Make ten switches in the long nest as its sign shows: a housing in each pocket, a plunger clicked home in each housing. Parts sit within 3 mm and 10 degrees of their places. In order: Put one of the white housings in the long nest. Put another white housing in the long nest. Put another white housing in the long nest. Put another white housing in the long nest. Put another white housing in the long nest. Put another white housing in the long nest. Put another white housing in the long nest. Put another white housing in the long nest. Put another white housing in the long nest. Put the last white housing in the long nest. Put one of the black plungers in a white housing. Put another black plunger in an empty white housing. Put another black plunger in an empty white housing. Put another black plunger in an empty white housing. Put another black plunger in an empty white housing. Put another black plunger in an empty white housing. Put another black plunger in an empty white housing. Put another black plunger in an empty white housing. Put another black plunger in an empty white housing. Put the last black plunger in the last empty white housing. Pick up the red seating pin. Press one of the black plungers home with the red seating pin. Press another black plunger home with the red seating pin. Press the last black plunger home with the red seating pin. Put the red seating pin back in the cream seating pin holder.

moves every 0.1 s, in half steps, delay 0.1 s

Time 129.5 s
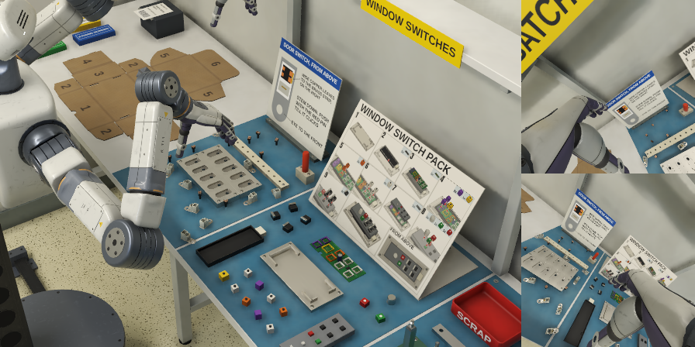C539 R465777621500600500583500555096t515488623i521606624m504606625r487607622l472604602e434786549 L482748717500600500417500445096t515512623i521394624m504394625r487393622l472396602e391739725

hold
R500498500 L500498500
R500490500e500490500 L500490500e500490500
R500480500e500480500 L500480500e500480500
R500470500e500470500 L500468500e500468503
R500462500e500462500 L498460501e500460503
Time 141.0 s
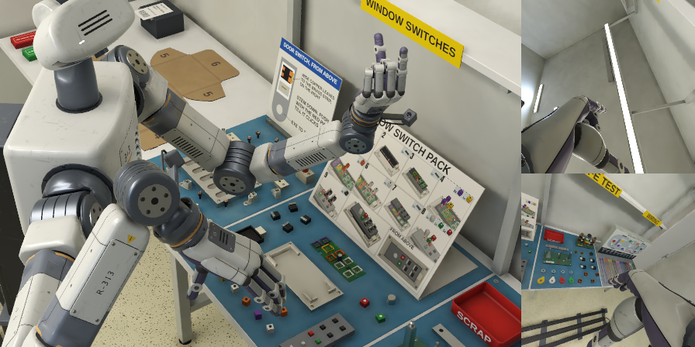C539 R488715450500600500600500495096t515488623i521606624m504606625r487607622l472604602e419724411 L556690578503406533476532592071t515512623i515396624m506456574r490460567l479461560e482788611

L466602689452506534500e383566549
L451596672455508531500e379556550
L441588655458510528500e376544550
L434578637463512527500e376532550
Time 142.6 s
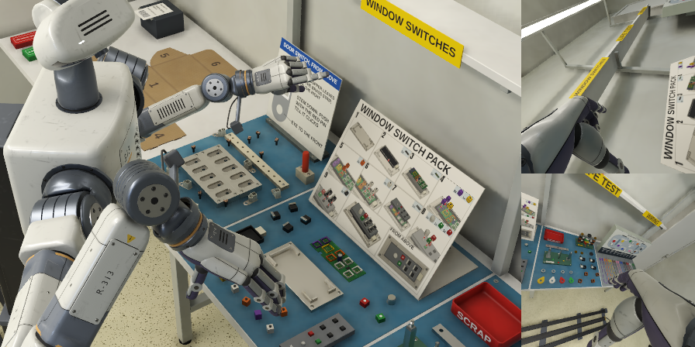C539 R488714450500600500600500495096t515488623i521606624m504606625r487607622l472604602e419724411 L527763661589530535454570555071t515512623i515396624m506456574r490460567l479461560e399795648

L417596591469488559500e449474502
L406586590469484556500e450472504
L401572584469480553500e456472504
L396560575471478549500e459472504
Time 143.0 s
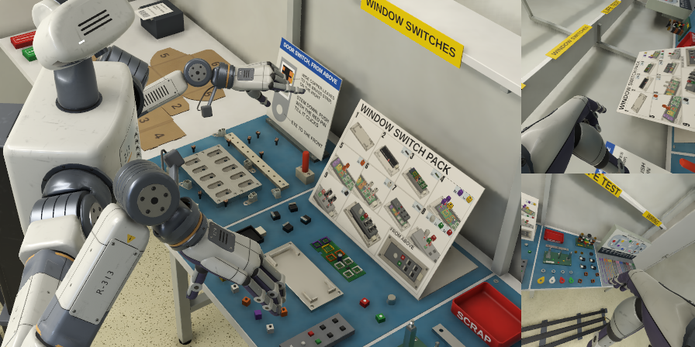C539 R488714450500600500600500495096t515488623i521606624m504606625r487607622l472604602e419724411 L510784678567569528426557537071t515512623i515396624m506456574r490460567l479461560e388789648

L395548568473476545500e463472503
L395538562473474542500e464472502
L397530555475474538500e469472503
L403520547478474535500e471474504
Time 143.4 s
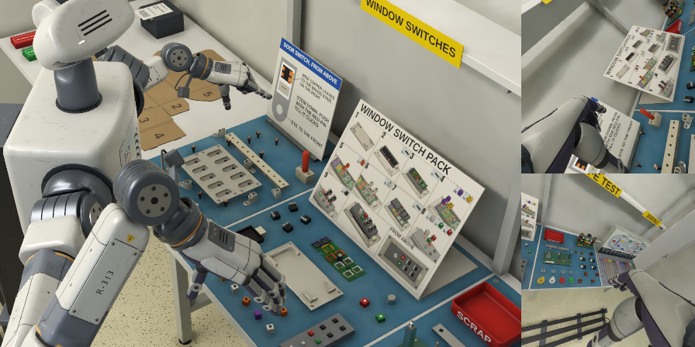C539 R488714450500600500600500495096t515488623i521606624m504606625r487607622l472604602e419723411 L487795691538590520408536514071t515512623i515396624m506456574r490460567l479461560e380784648

L411514541479476531500e474476504
L420506533483478526500e477478504
L427504529484478522500e479480503
L435500522486480520500e483482502
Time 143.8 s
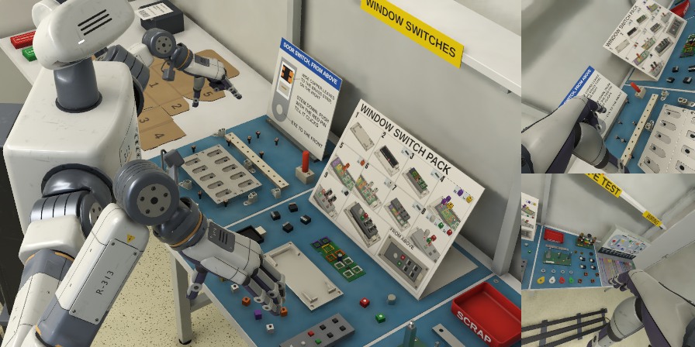C539 R487715450500600500600500495096t515488623i521606624m504606625r487607622l472604602e419724411 L468799699516598510402516494071t515512623i515396624m506456574r490460567l479461560e375779648

L446498518489484518500e487484503
L457498514491486514500e489486502
L467498510494488511500e491490502
L477496507495492507500
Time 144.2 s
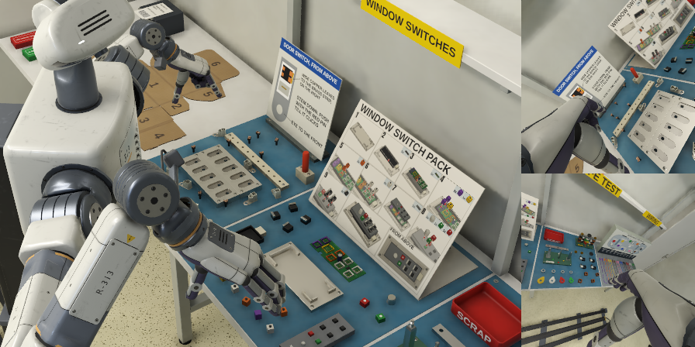C539 R487715450500600500600500495096t515488623i521606624m504606625r487607622l472604602e419724411 L456799703504600502402504480071t515512623i515396624m506456574r490460567l479461560e372776649

L487498503
L494500502498498501500
hold
hold
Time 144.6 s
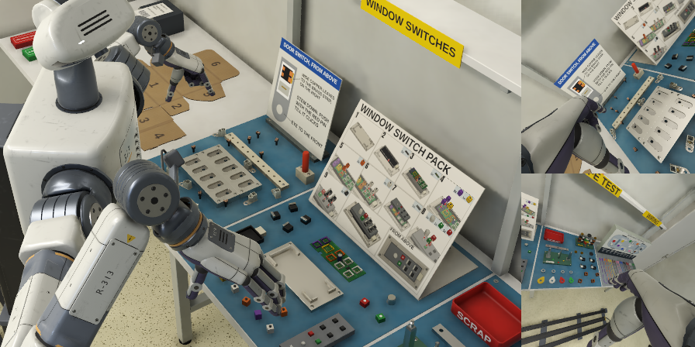C539 R487714450500600500600500495096t515488623i521606624m504606625r487607622l472604602e419723411 L452798703500600500403500477071t515512623i515396624m506456574r490460567l479461560e371775649

L502500499
hold
hold
L506508498500490500500t500495501i500505501
L516518494500474500500t500488501i500512501
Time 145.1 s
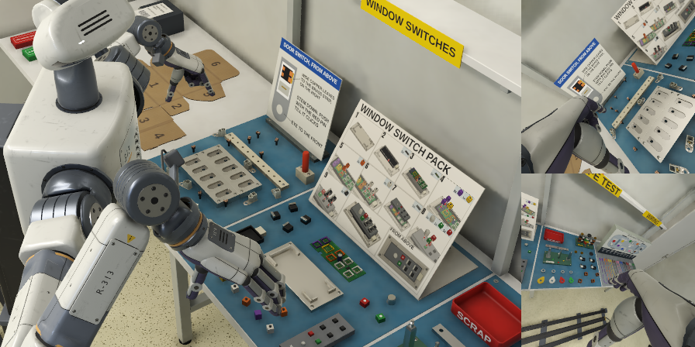C539 R488714450500600500600500495096t515488623i521606624m504606625r487607622l472604602e419723411 L453798703500600500403500476071t515512623i515396624m506456574r490460567l479461560e371775649

L529536488500450500500t500487501i500512500
L541550483502428499500t500487500i500507499e534560454
L550560478502414499500t500488500i500508499e559582443
L555562478503406497500t500487500i500512500
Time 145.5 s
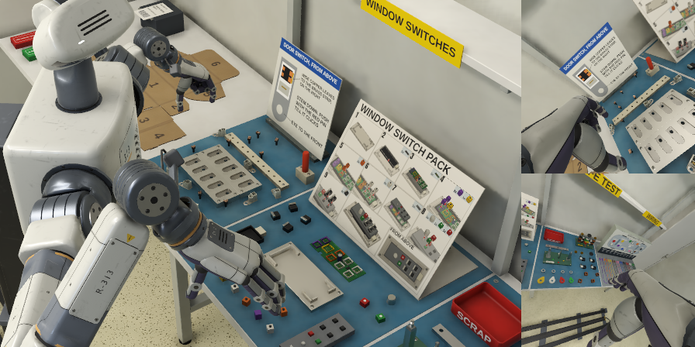C539 R487714450500600500600500495096t515488623i521606624m504606625r487607622l472604602e419723411 L456803702500600500411500454052t515500624i515410626m506456574r490460567l479461560e374782644

L557564477503402497500t500487500i500513500
L557564477504402499500t500489500i500512500e610576452
L558566476503402500500t500491500i500507500e614560467
L557568477504402502500t500493500i500505500e611542488
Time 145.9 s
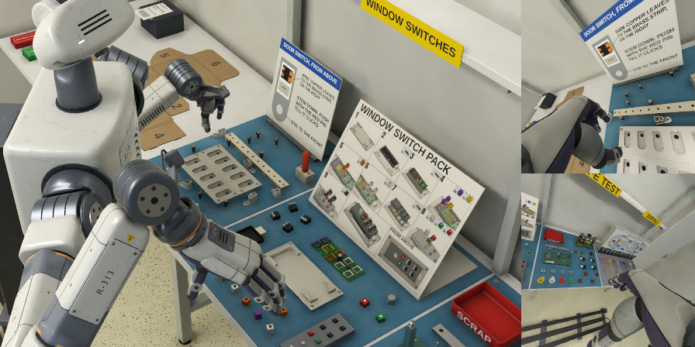C539 R488714450500600500600500495096t515488623i521606624m504606625r487607622l472604602e419723411 L467816698502600502456502410031t515485624i515422625m506456574r490460567l479461560e392799632

L558568479504402502500t500498500i500504500e624534485
L557566480504402502500t500498500e639530474
L555562478501406502500t501492498i501509498m500500499r500499499l500500499e649522463
L551556479501414502500t500499500i500501500m501500500e640508469
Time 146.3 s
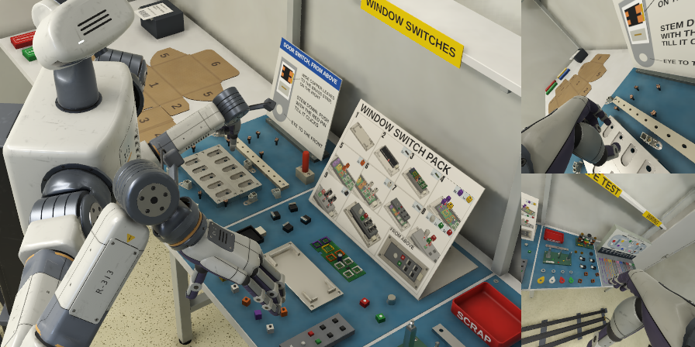C539 R487714450500600500600500495096t515488623i521606624m504606625r487607622l472604602e419723411 L480830693499600504528504404020t515478624i516429625m506457574r490460567l479461560e417806628

L537542484503436503500t501490498i501510498m500500499r500499498l500500499
L523528490501458502500t499503501i499497501m500500501r500500501l500500501
L509514495501478502500r500500501l500500501
L502504499500492500500i499494501
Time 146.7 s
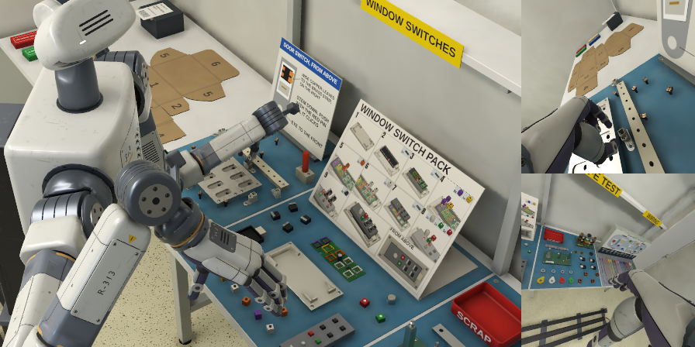C539 R488715450500600500600500495096t515488623i521606624m504606625r487607622l472604602e419723411 L488839690496600505569506427010t516471623i516436624m506457574r490459565l479461559e438807624

hold
hold
L505512506
L511522512
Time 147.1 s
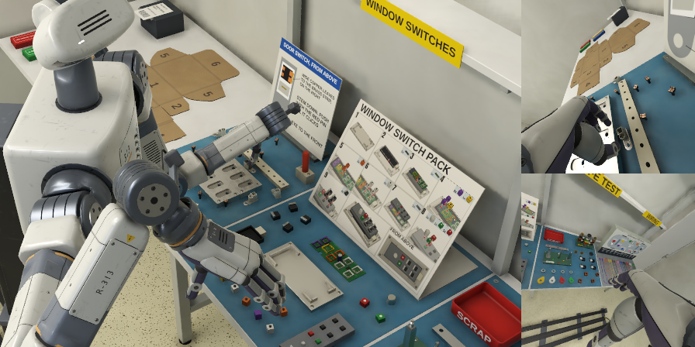C539 R487714450500600500600500495096t515488623i521606624m504606625r487607622l472604602e419723411 L488840690496600505571506430018t515476624i515430625m506457575r490459566l478461560e440807624

L509524513500498500500
L504522507
L501518502
L500512500
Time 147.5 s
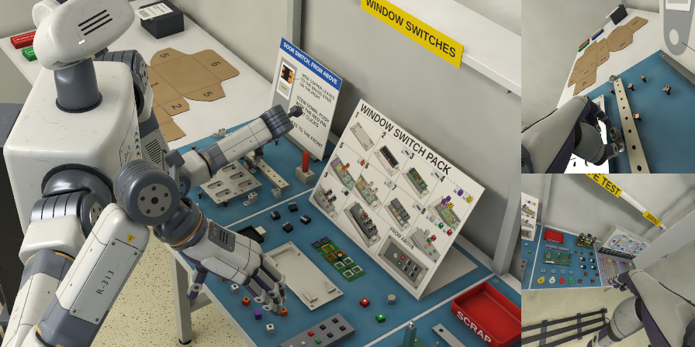C539 R488714450500600500600500495096t515488623i521606624m504606625r487607622l472604602e419723411 L490844692496600504572506431018t515476624i515430625m506457575r490459566l478461560e442806624

hold
hold
hold
Lt500494500i500504500
hold
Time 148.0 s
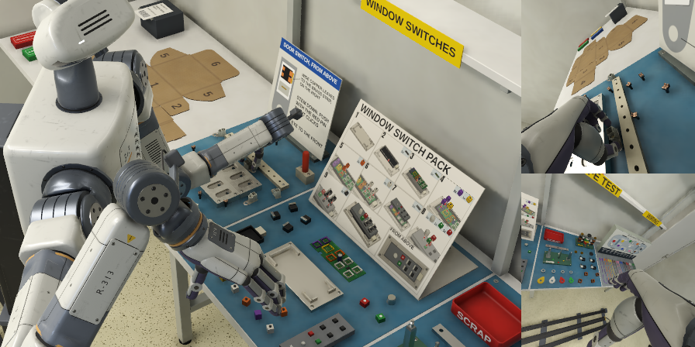C539 R488714450500600500600500495096t515488623i521606624m504606625r487607622l472604602e419723411 L490846692496600504572506431018t515476624i515430625m506457575r490459566l478461560e442806624

Lt500494500i500504500
Lt500495500i500505500
Lt500496500
Lt500495500i500505500
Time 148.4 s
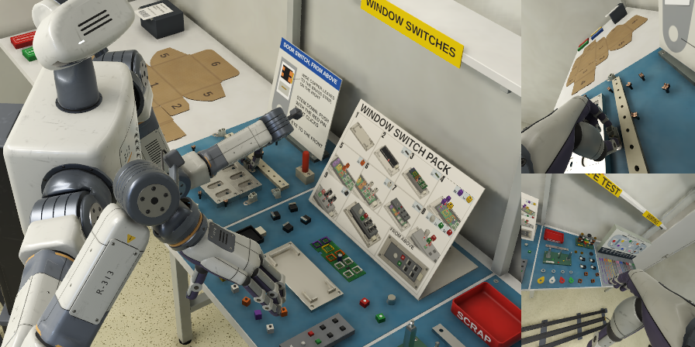C539 R488715450500600500600500495096t515488623i521606624m504606625r487607622l472604602e419723411 L490845692496600504572506431009t515470625i516435625m506457575r490459566l478461560e442806624

Lt500496499i500503499m500500499r500500499l500500499
Lt501495498i501505498m500500497r500500497l501500497
L500492500500502500500
L497476503500508500500t500492498i501508498m500500497r500500497
L491460505500522500500m500500497r500500497l500500497
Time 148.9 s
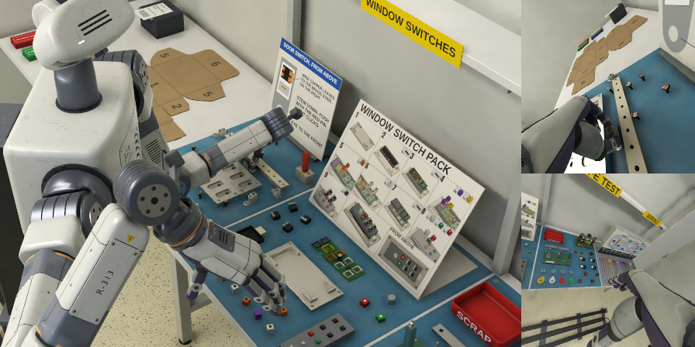C539 R488715450500600500600500495096t515488623i521606624m504606625r487607622l472604602e419723411 L490845692496600504571506430008t515469624i516436625m506456572r490459564l479461558e442806624

L481454511500542500500
L472462516500562500500m500500497r500500497e405504525
L465480520500578500500t501492498m500500497r500499498l500499499e377498530
L460494524499588498500e359486533
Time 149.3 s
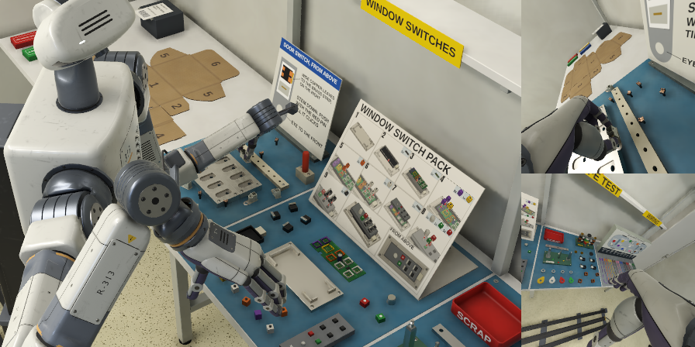C539 R488715450500600500600500495096t515488623i521606624m504606625r487607622l472604602e419723411 L486837694497600505551506414007t515468625i515437625m506456569r490460561l479461555e431807627

L459500525499590498500e356470535
L459500525499592498500e354454545
L460500524500590500500e357436553
L460500524499590498500
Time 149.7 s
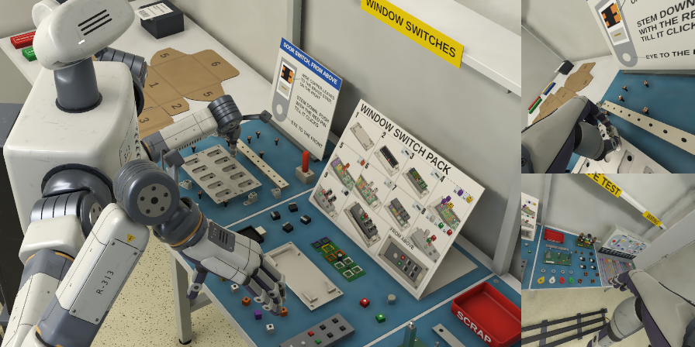C539 R488714450500600500600500495096t515488623i521606624m504606625r487607622l472604602e419724411 L480837698500600506500506400007t515468625i515437625m507456567r490459560l479460554e403802634

L460500527499590498500
L463502524499582498500
L469504522499570498500
L478510517499550498500
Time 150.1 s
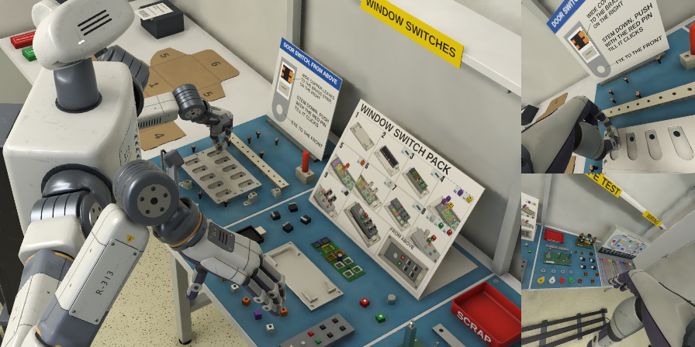C539 R487714450500600500600500495096t515488623i521606624m504606625r487607622l472604602e419724411 L471837703503600504437505423007t515468625i515437625m507456567r490459560l479460554e379784647

L486516512499528498500
L494516505499512498500
hold
hold
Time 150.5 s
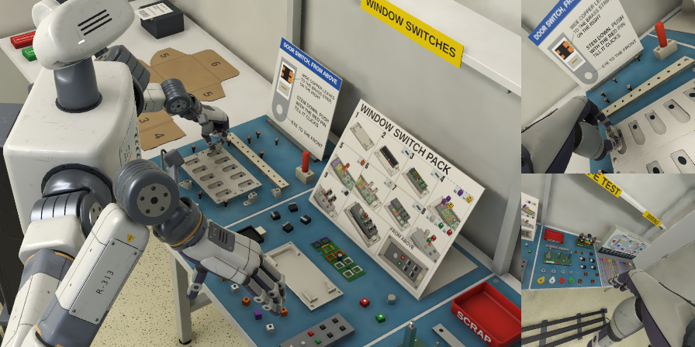C539 R488714450500600500600500495096t515488623i521606624m504606625r487607622l472604602e419724411 L468839705504600503420505440007t515468625i515437625m507456567r490459560l479460554e374772656

hold
L497506500502500499500
L497514497
L497518497
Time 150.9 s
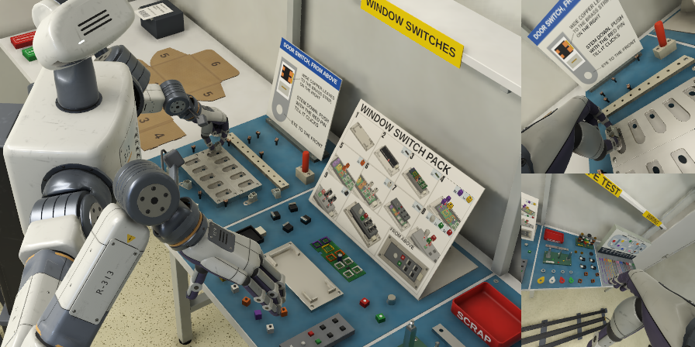C539 R488714450500600500600500495096t515488623i521606624m504606625r487607622l472604602e419723411 L468840705505600503420506441007t515468625i515437625m507456567r490459560l479460554e374772655

L499514498499500498500
L500510500
L500508500
hold
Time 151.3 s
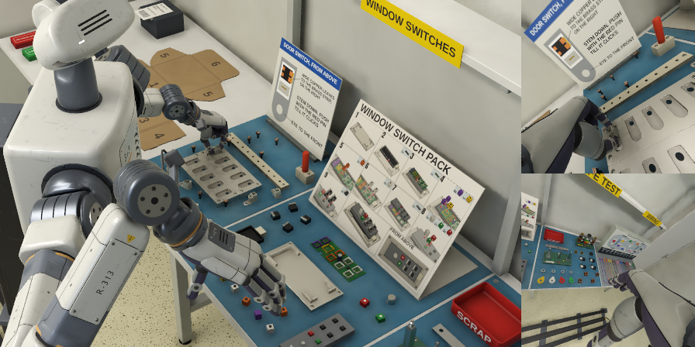C539 R488714450500600500600500495096t515488623i521606624m504606625r487607622l472604602e419723411 L467843704505600502420506441007t515468625i515437625m507456567r490459560l479460554e374773655

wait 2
Lt500496499i500504499
Lt501500500i500501500
Lt500502500i500498500
Lt500504500i500496500
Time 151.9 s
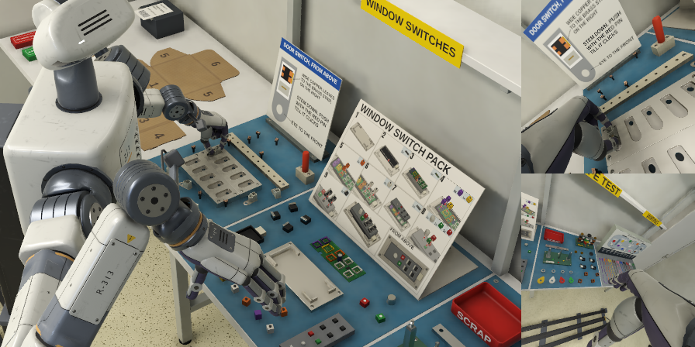C539 R488714450500600500600500495096t515488623i521606624m504606625r487607622l472604602e419723411 L467843704505600502420506441008t515469625i515436625m507456567r490459560l479460554e374773654

Lt500508500i500493500m500500502r500500502l500500501
Lr500501503l500500502
Lt500504500i500497500m500500502r500502503l500500503
Lm500500505r500501503
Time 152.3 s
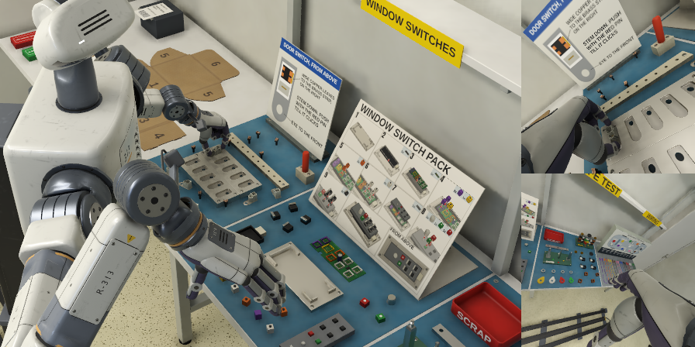C539 R488714450500600500600500495096t515488623i521606624m504606625r487607622l472604602e419723411 L467843704505600502420506441019t515477625i515429626m507456569r491459562l478460556e374773654

Li500501500l500500502
L500498500m500501503r500500502l500500502
L500492500m500500502r500500502
L500478497l501501502
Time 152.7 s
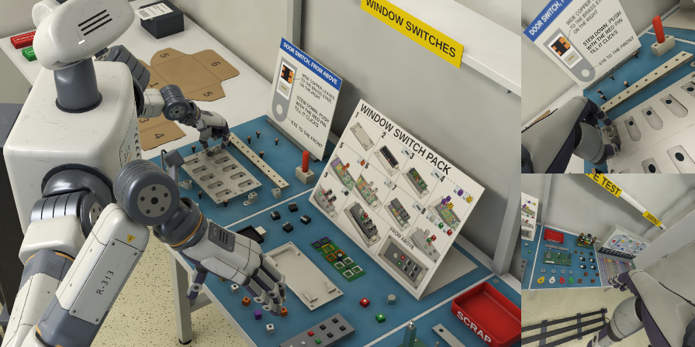C539 R488714450500600500600500495096t515488623i521606624m504606625r487607622l472604602e419723411 L467843704505600502420506441019t515477625i515430626m507457573r490460564l478460558e374773654

L508472482
L520476459
L536486429
L551494403501498502500
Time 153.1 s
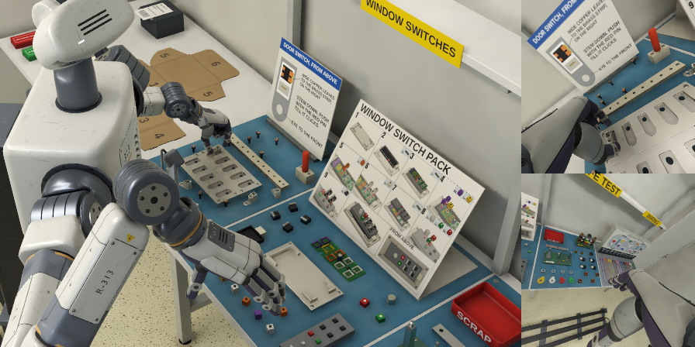C539 R487714450500600500600500495096t515488623i521606624m504606625r487607622l472604602e419723411 L469839701505600502420506441019t515477625i515430626m507457574r491460566l479461560e373774653

L561498384501496502500
L564500375
L562502380500496500500e542564439
L561504384
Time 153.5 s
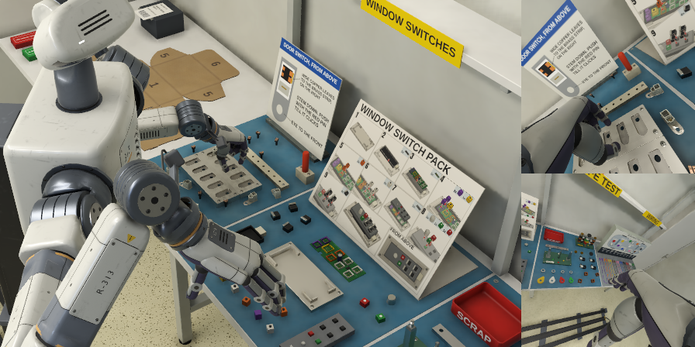C539 R488715450500600500600500495096t515488623i521606624m504606625r487607622l472604602e419723411 L482838677505600503421506439019t515477625i515430626m507457574r491460566l479461560e379786642

L551508403500498500500
L536512432
L518512463
L507508483
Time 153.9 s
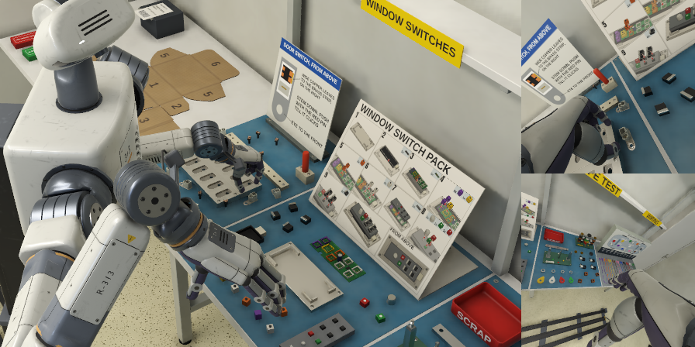C539 R488715450500600500600500495096t515488623i521606624m504606625r487607622l472604602e419723411 L491840660505600504422506438019t515477625i515430626m507457574r491460566l479461560e387796631

L502504496
hold
hold
L503508497e501500504
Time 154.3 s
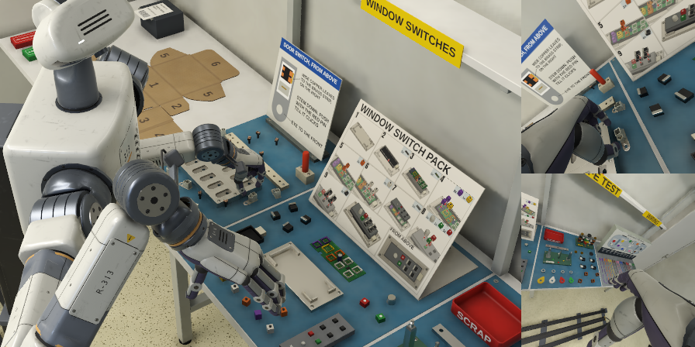C539 R487714450500600500600500495096t515488623i521606624m504606625r487607622l472604602e419723411 L492840659505600504422506438019t515477625i515430626m507457574r491460566l479461560e388797630

L505518493e502500509
L505524493500498500500e503498513
L503522497e502496514
L502516499
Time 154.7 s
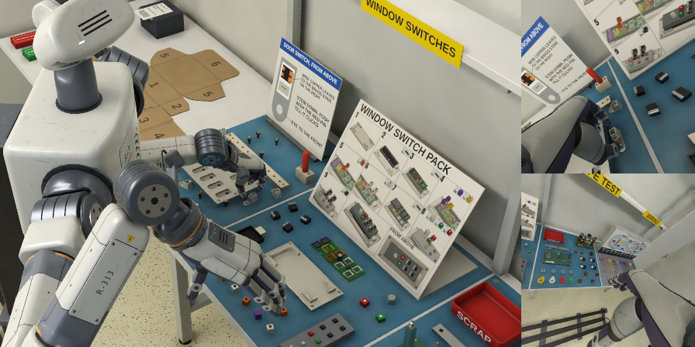C539 R488715450500600500600500495096t515488623i521606624m504606625r487607622l472604602e419723411 L493843658505600504422506438019t515477625i515430626m507457574r491460566l479461560e388797631

L500510500
hold
L500502500
hold
hold
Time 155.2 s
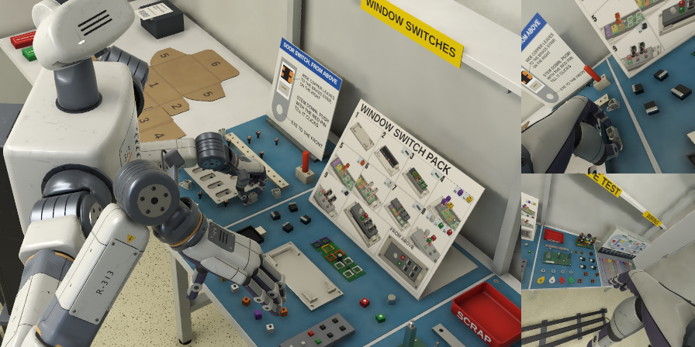C539 R488715450500600500600500495096t515488623i521606624m504606625r487607622l472604602e419723411 L493846658505600504422506437019t515477625i515430626m507457574r491460566l479461560e388797632

hold
Lt500494500i500506500
hold
Lt500494500i500506500
Lt500495500i500506500
Lt500495500i500506500
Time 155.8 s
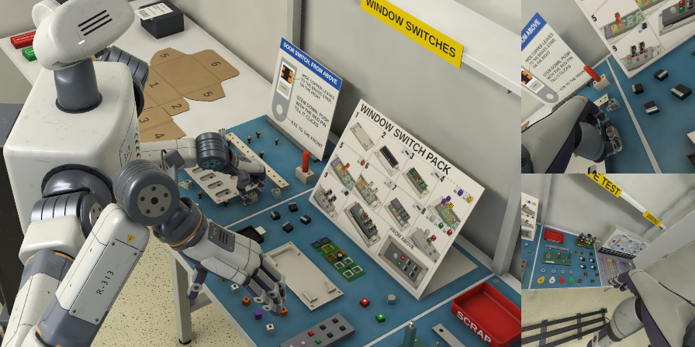C539 R488715450500600500600500495096t515488623i521606624m504606625r487607622l472604602e419723411 L493846658505600504422506437011t515471625i515435626m507457574r491460566l479461560e388797632

Lt500498499i500503499
Lt501494498i501506498m500500498r500499499l500500498
Lm500500497r500500497l500500497
L498492504t501492498i501507498
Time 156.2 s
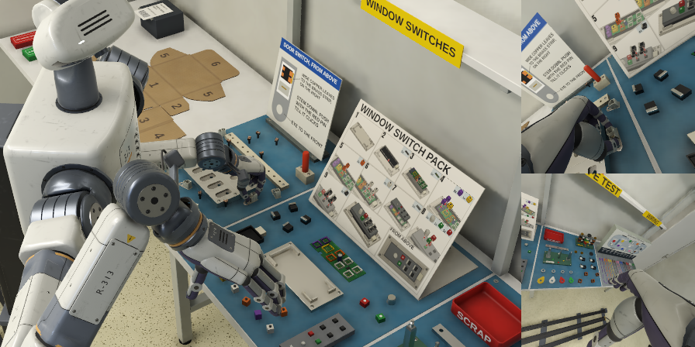C539 R488715450500600500600500495096t515488623i521606624m504606625r487607622l472604602e419723411 L493846658505600504422506437009t515470625i515438626m507457574r491460566l479461560e388797632

L497476508m500500497r500500497l500500497
L487462525m500500497r500500497
L475454548500502500500
L462462578t500493498m500500497r499499498l500499498
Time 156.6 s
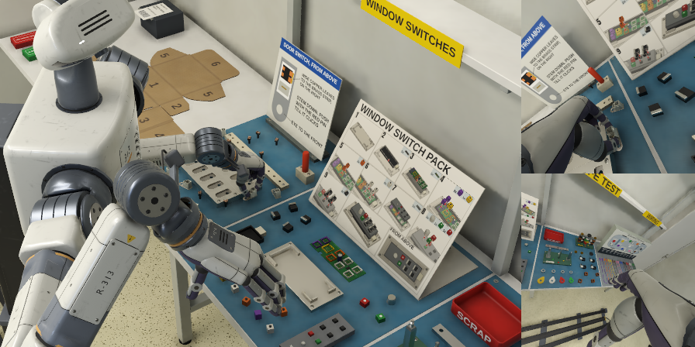C539 R488715450500600500600500495096t515488623i521606624m504606625r487607622l472604602e419723411 L492842660505600504422506437008t515470624i515438626m507456570r491460562l479461556e387796634

L453478599498504501500
L447494610
L447500613498504501500m500500499r500499499l500499499
L450504604
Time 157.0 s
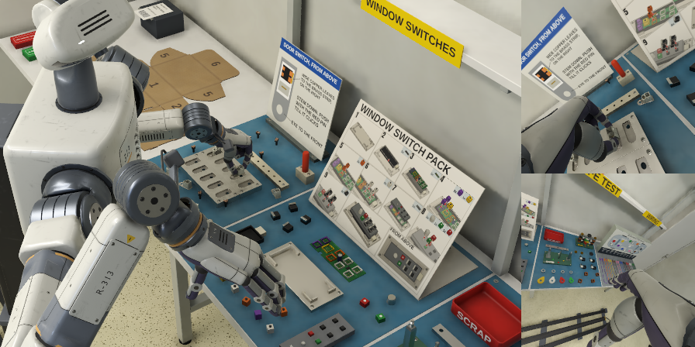C539 R487714450500600500600500495096t515488623i521606624m504606625r487607622l472604602e419724411 L483836677504600503421505439008t515470624i515438626m507456567r490459560l478460554e380785645

L457506588e478444545
L470510560e488464529
L483514536e498482515
L493514514e500498503
